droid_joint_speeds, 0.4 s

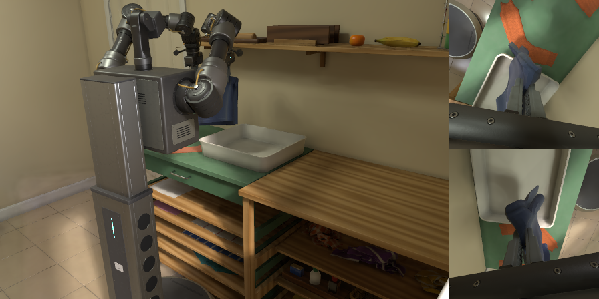R joints 130 -13 -122 58 -72 48 59, 594 20 388, 13 2 -99, -97 -20 -13, 7. L joints 137 17 -123 93 -70 35 83, 559 187 386, 13 3 -99, 97 21 14, 7. Torso joints 738. Base. Camera -930 -1084 704, 75 56 -34, 59 -81 -4

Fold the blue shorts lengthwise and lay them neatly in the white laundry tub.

[0.00, -0.01, -0.01, -0.02, 0.00, 0.01, 0.00, 0.96, 0.00, 0.01, 0.00, 0.01, 0.00, 0.00, 0.00, 0.95, 0.000, 0.000, 0.000, -0.279]
